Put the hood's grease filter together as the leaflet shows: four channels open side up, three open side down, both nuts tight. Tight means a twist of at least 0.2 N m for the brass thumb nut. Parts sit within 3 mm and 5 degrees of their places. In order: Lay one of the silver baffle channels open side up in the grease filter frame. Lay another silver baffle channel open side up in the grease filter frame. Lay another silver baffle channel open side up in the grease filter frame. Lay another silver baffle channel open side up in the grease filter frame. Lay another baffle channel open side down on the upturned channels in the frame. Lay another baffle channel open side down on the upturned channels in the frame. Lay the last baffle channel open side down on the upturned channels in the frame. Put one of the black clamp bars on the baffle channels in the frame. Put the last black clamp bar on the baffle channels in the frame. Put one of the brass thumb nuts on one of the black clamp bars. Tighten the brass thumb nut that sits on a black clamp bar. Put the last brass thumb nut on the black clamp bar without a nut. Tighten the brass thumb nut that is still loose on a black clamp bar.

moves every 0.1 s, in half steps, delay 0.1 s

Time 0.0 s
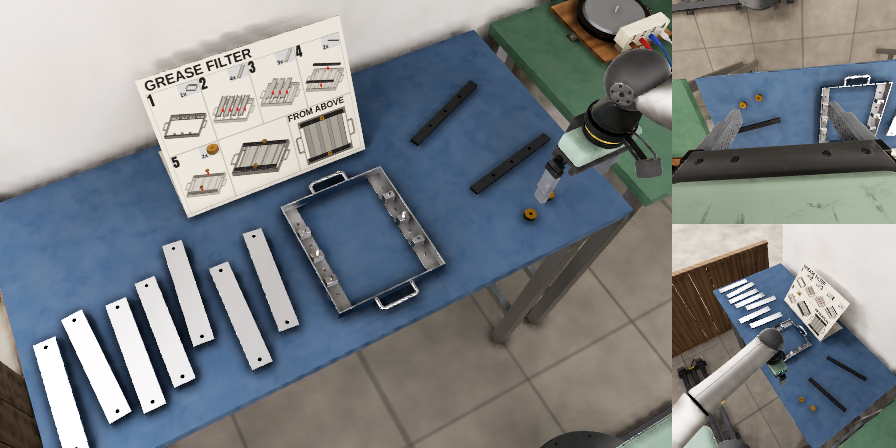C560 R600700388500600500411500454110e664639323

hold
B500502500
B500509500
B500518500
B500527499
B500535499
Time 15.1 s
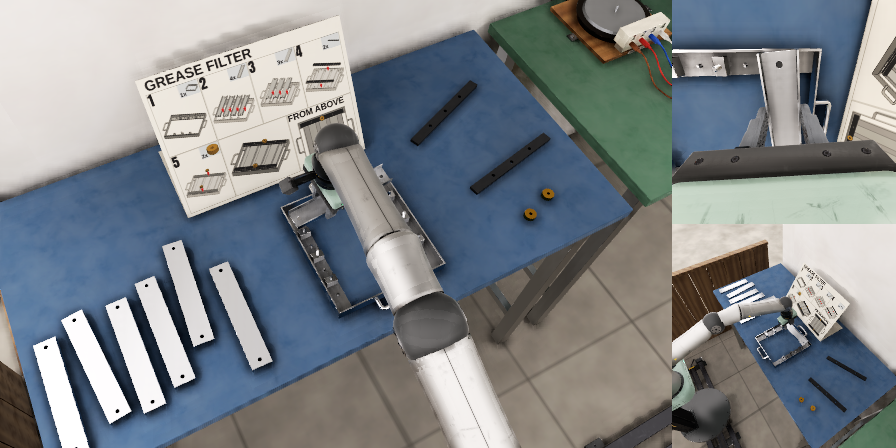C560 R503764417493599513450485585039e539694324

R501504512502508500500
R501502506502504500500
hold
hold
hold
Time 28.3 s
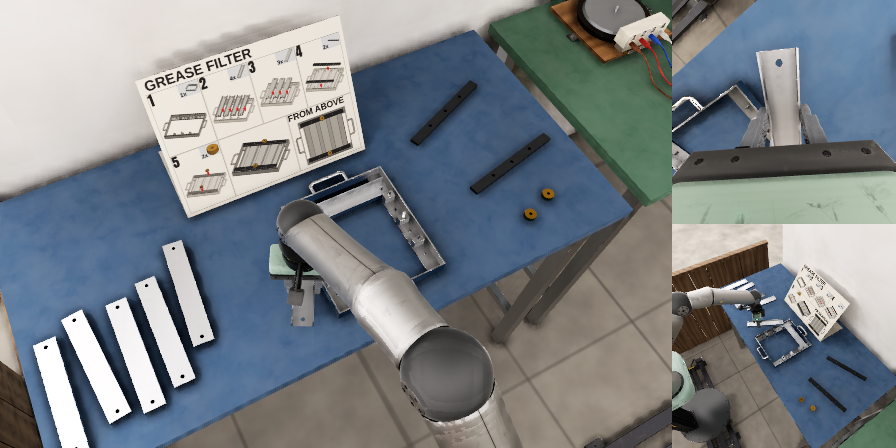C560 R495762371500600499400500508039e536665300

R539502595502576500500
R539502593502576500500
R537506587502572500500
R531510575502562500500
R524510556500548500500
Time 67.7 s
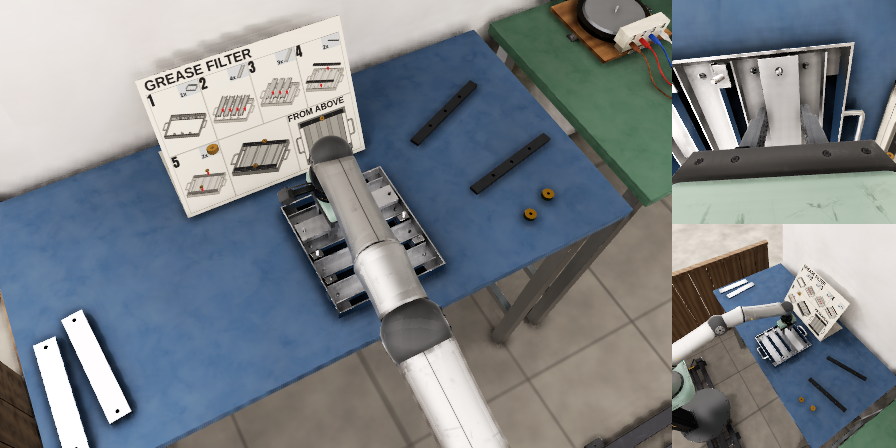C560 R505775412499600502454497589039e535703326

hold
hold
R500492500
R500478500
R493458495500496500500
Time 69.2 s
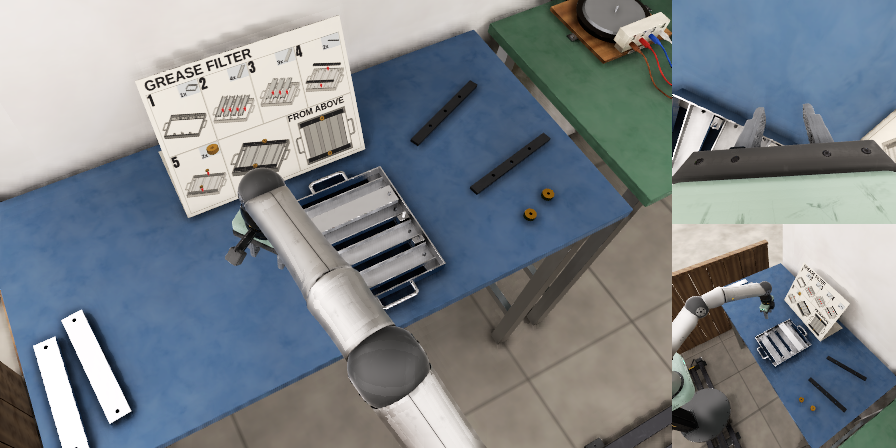C560 R475762382498600501408498538047e522684307

R429498427500452500500
R429500427498452500500
R427500429498450498500
R427500429500450498500
R427500427500452500500
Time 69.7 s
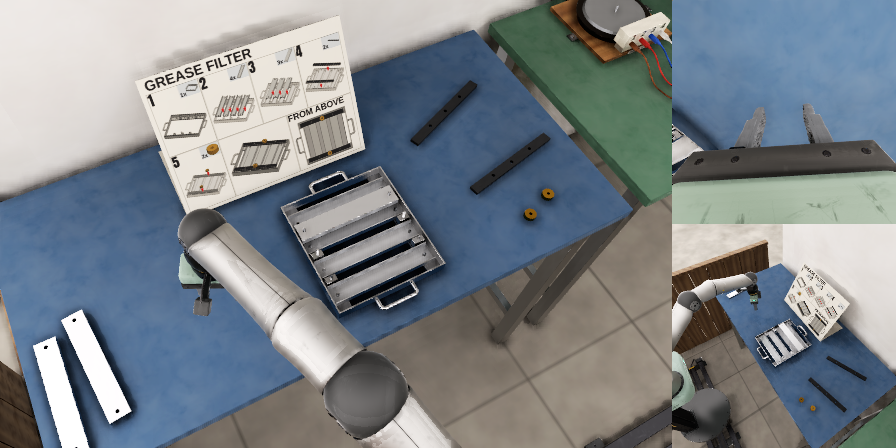C560 R455762362499600500400499491047e515682298

R429502429500452500500
R429506429500452500500
R435516434500458500500
R447530447500468500500
R464538463500480500500
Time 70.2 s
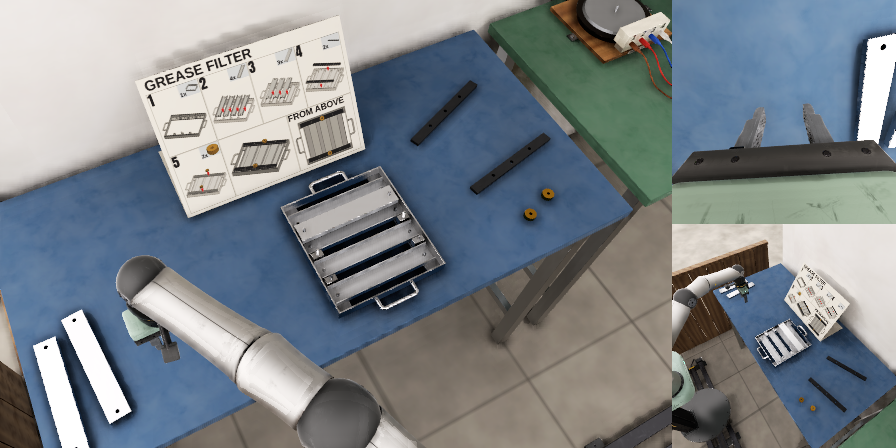C560 R436765343500600500413500451047e508685291

R480530482500492500500
R491520493
R496512496
hold
hold
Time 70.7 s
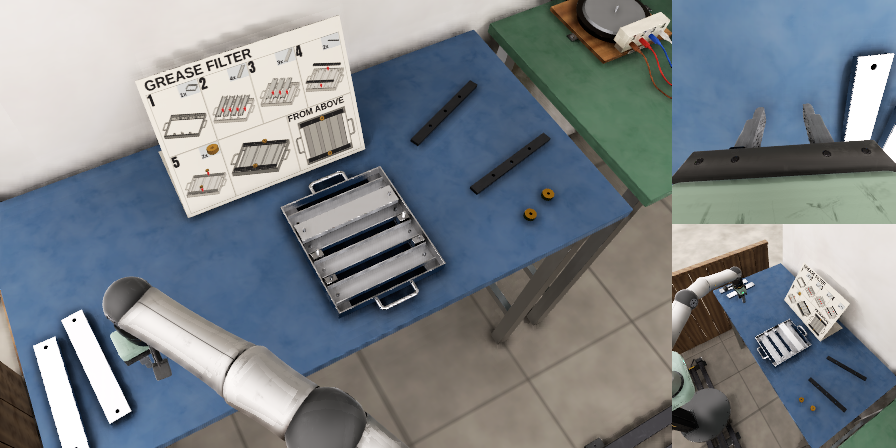C560 R432771339500600500416500445047e504690290

hold
B500504500
B500516500
B499532500
B499544500
B500549500
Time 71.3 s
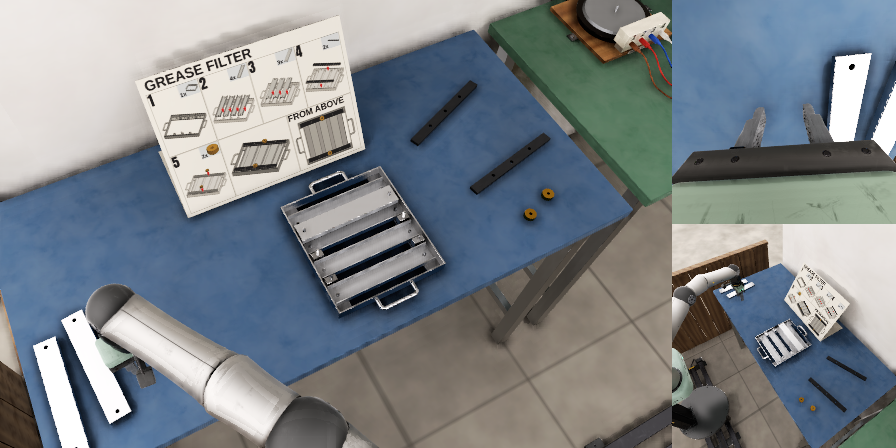C560 R424771335500600500416500445047e498690286

R500502502 B499546500
B499536499
B500520499
hold
hold
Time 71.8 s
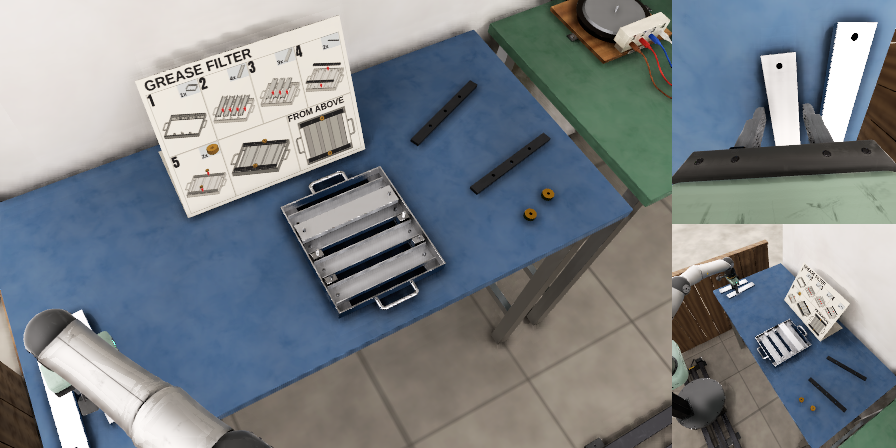C560 R407771326500600500416500446047e479690277

hold
hold
hold
hold
R498510498
R496520496500498500500
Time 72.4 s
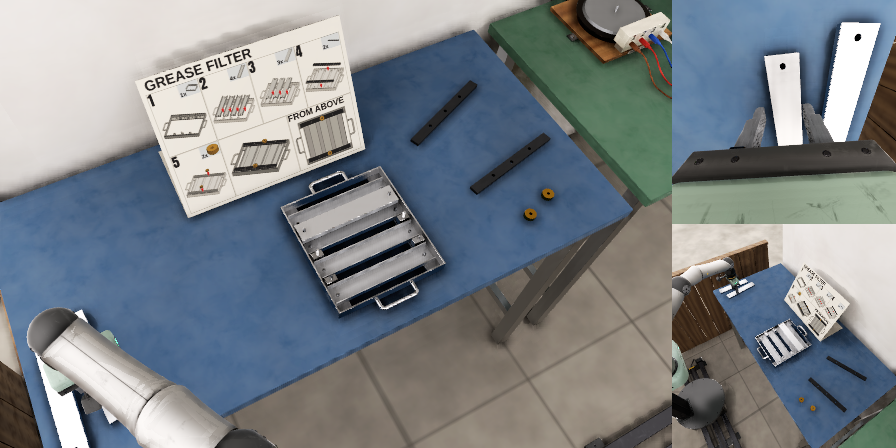C560 R408771327500600500416500446047e480690277

R496528496
R498526498
R500518500
R500510500
hold
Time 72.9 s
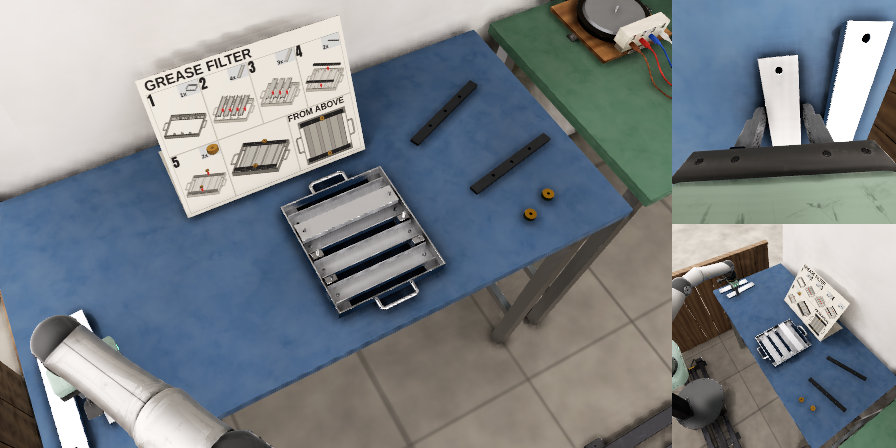C560 R407777326500600500417500445047e478693277

hold
R500500500500500500460
R500500500500500500460
R498500500500500500460
R498500500500500500490
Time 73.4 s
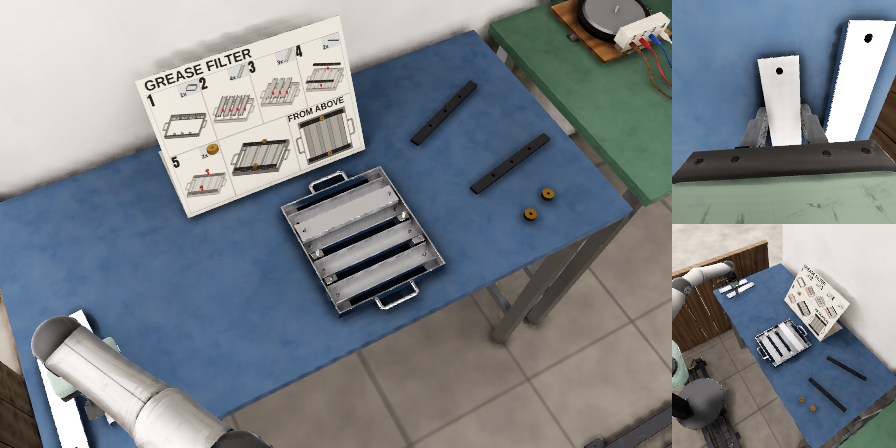C560 R407778326500600500417500445039e478693277

R500496500500500500490
R502484500500504500490
R502466502500510500500
R507442505500518500500
R517426512500526500500
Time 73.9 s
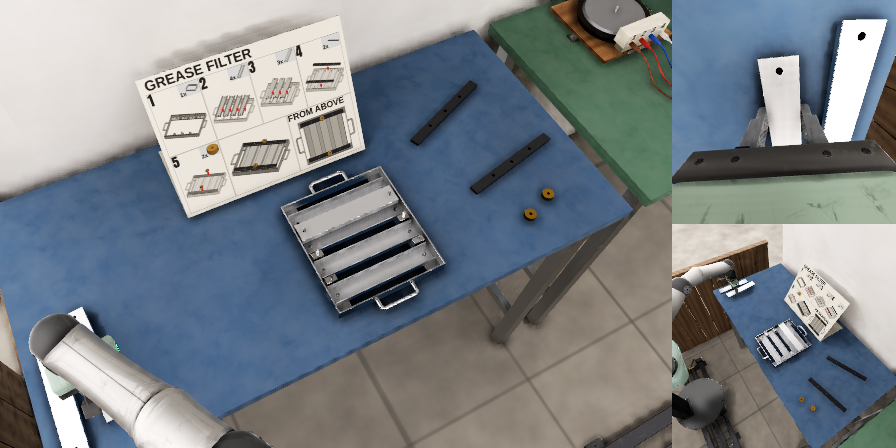C560 R407774326500600500415500448039e479691277

R543442528500532500500
R565470546500534500500
R578490555500536500500
R584496558500536500500
R584500558500534500500
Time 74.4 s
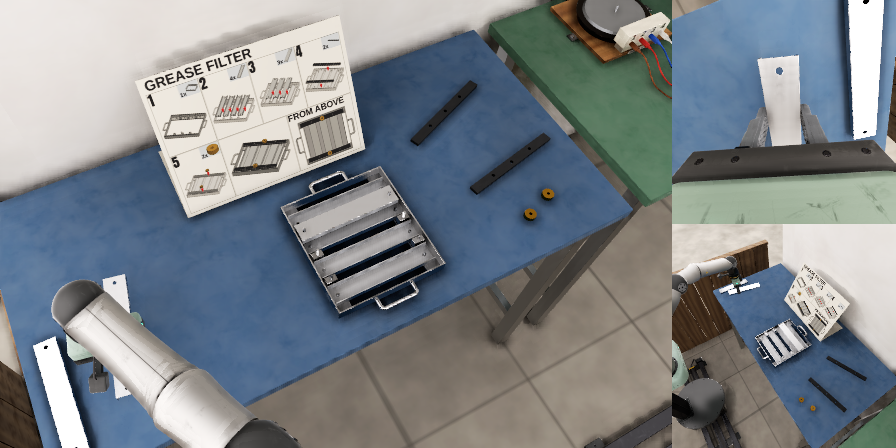C560 R420762335500600500403500476039e486680278

R586500560500536500500
R586500560500536500500
R586500560500536498500
R584500560500536498500
R584500558500536500500
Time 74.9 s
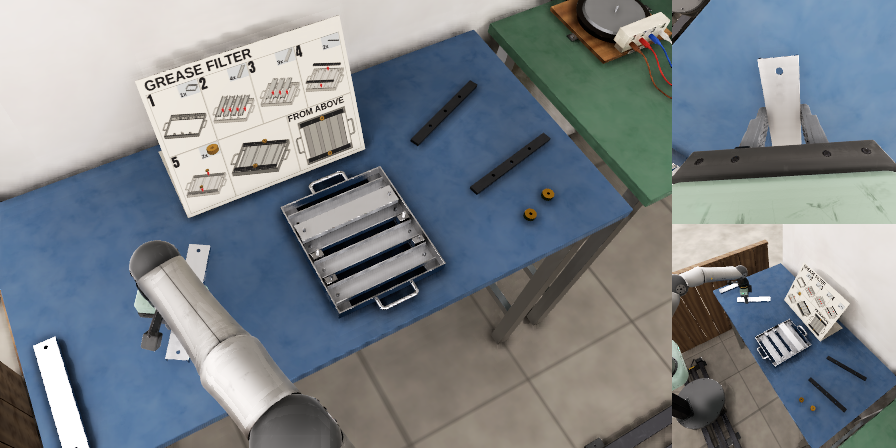C560 R444762352500600500400500510039e496674284

R586500558502536500500
R586500560502534500500
R586500560500534500500
R586500560500536500500
R584500558500536500500
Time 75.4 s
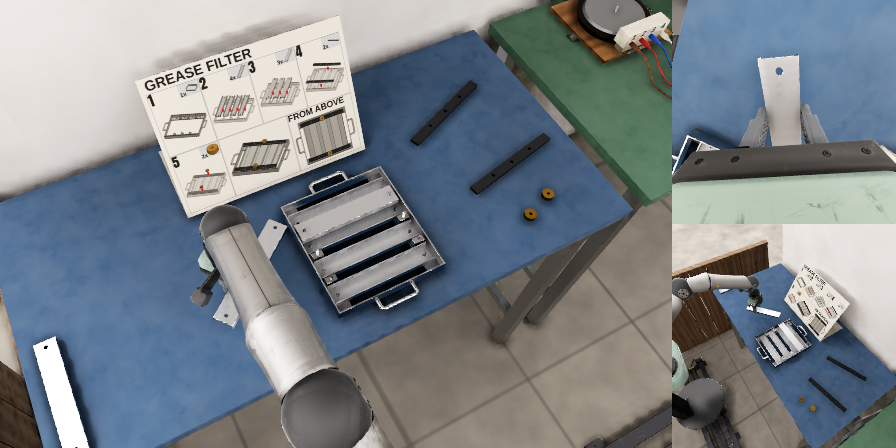C560 R467763368500600500409500542039e504673291

R584502558500536500500
R586502560502536500500
R586500560502536500500
R584498560500536500500
R582502556500534500500
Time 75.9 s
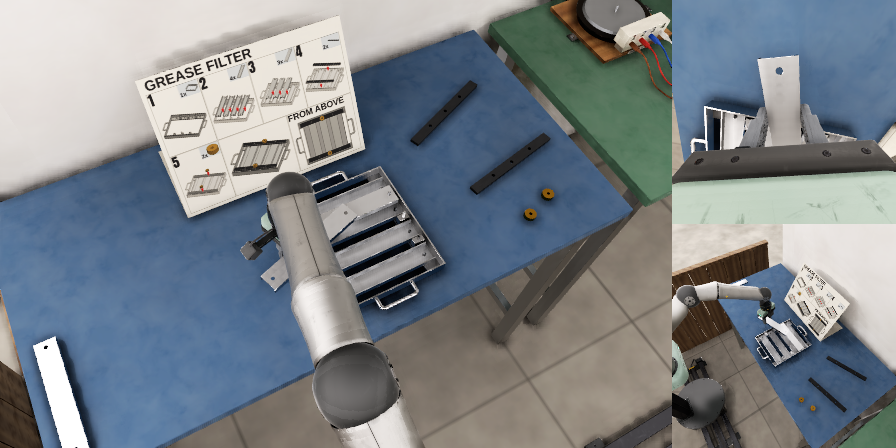C560 R491763384500600500430500571039e513677300

R575506551500530500500
R565508544500526500500
R545510532500520500500
R526508520502512498500
R513504509502506498500
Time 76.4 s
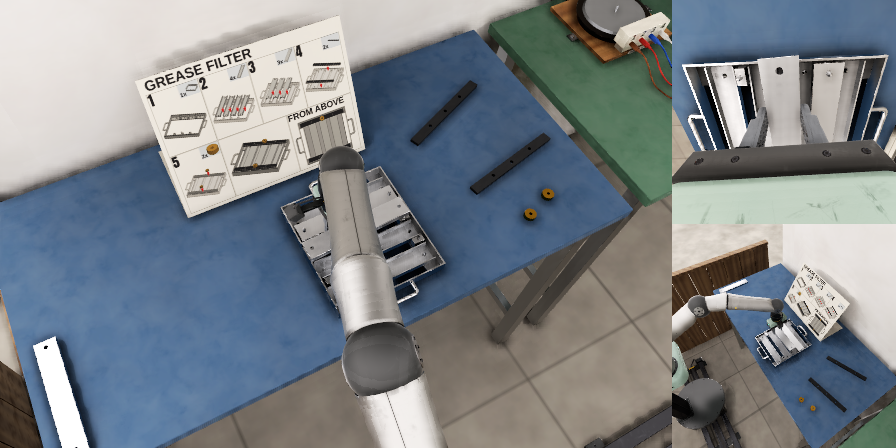C560 R510764397499600500451500587039e521685310

R507502505
hold
hold
hold
hold
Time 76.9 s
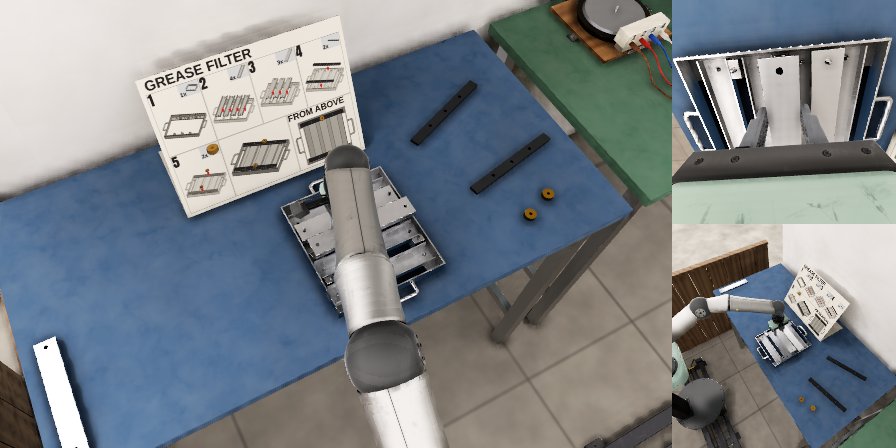C560 R512765398500600500454500589039e522686311

hold
R500512500
R500524500500500498500
R500524500
R500518500
R500518500
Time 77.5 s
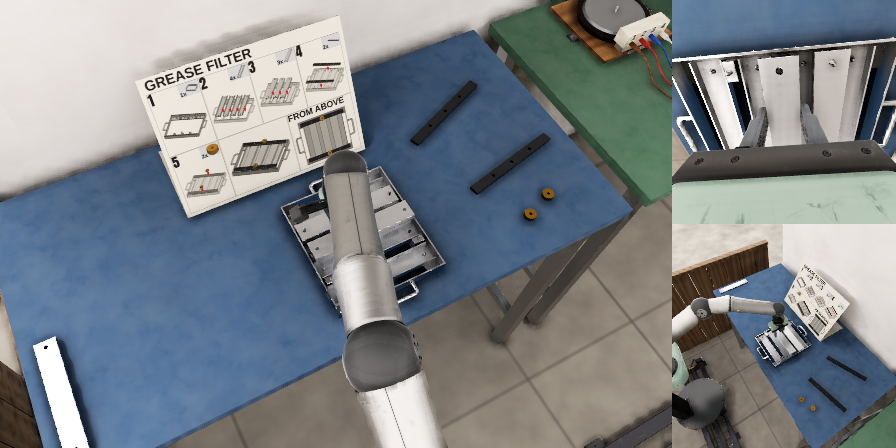C560 R512769398501600500454500589039e521688311

R500520500
R500520500
R500518500
R500512500
hold
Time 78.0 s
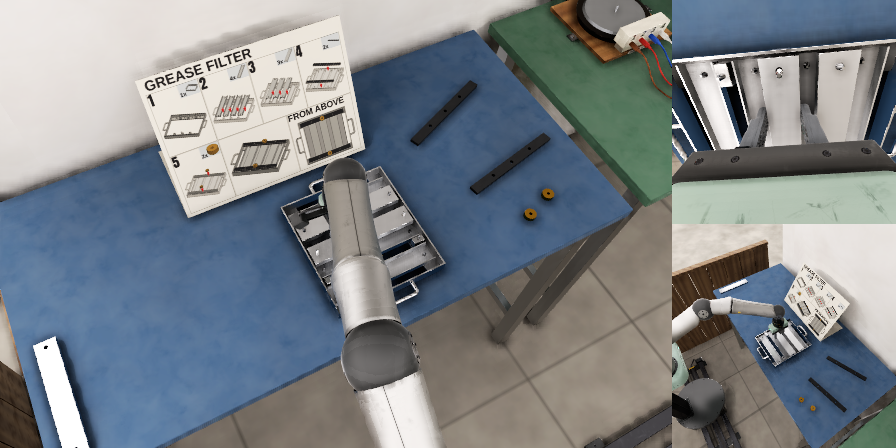C560 R512775398501600500454500589039e521690312

hold
R500500500500500500514
R500500500500500500508
R500498500
R500484500
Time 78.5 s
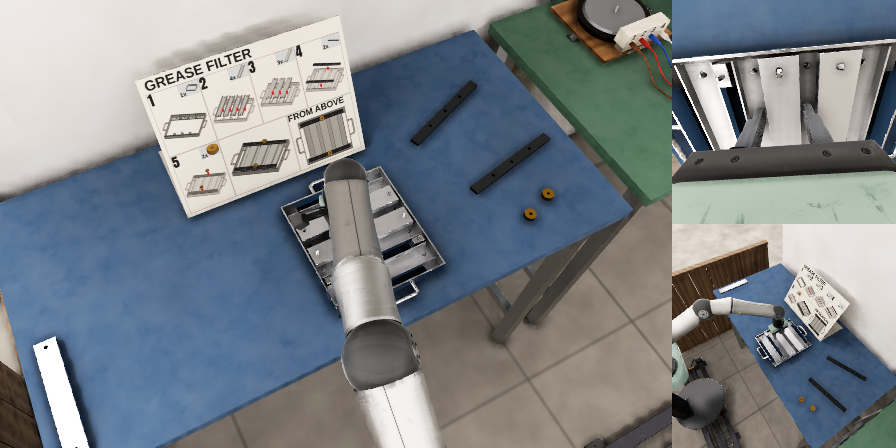C560 R512775398501600500454500589047e521690312

R496466498
R485446487500494500500
R467438475500488500500
R442458457500478500500
R422486443500470500500e457462454
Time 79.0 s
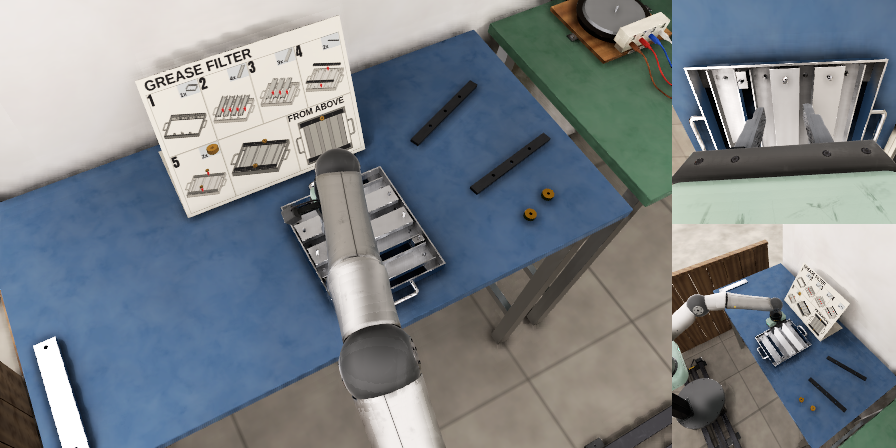C560 R507763394501600501448500585047e520684308

R413498436500466500500e455466452
R413498434500466500500
R413500436500466500500
R411502434500466500500
R413500434500466500500
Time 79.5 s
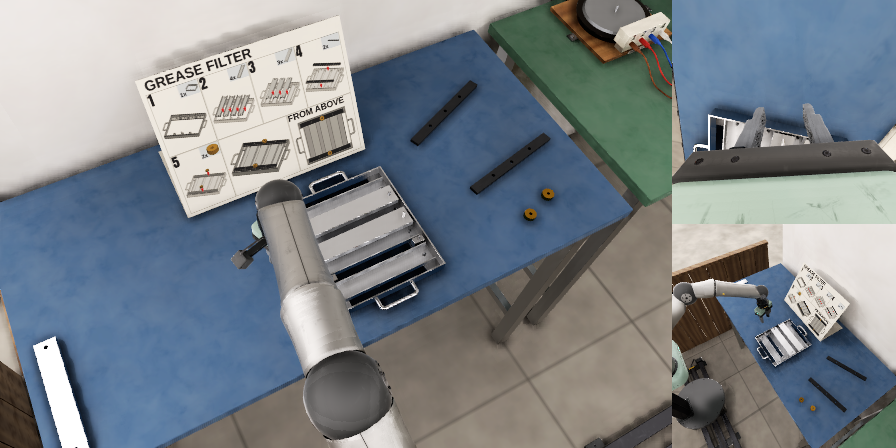C560 R483762377500600501423500564047e509675296

R413500436498466500500
R413498436498468500500
R413500436500468500500
R413500434500466500500
R413500434500466500500
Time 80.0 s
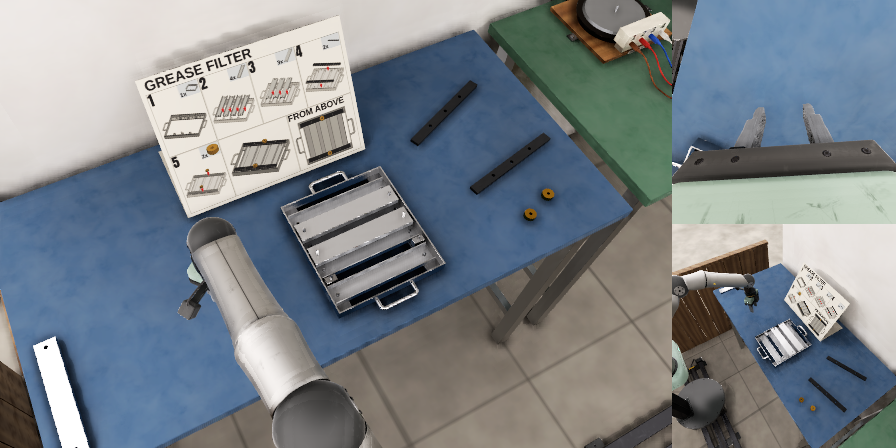C560 R459762359500600501407500537047e501671286

R413500436500466500500
R411498436498466500500
R413500436498466500500
R413502434500466500500
R413500434500466500500
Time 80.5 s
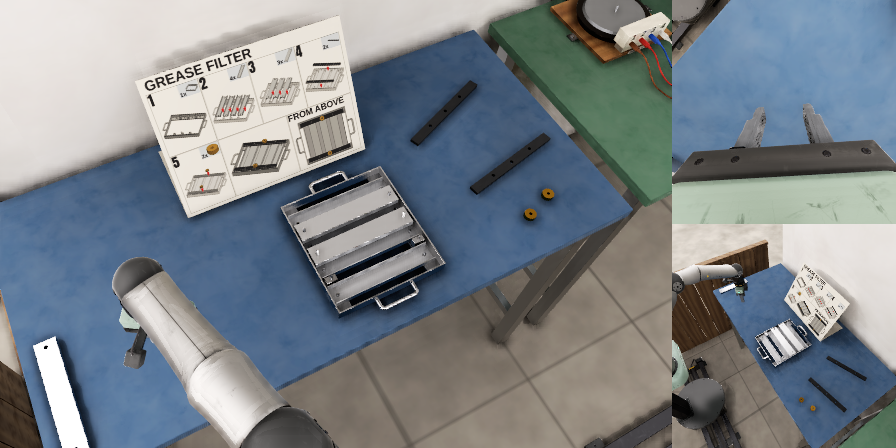C560 R435762341500600500400500505047e493673279

R413500436500466500500
R413500436500468502500
R413500434500468502500
R413502436500466500500
R414506438498466500500
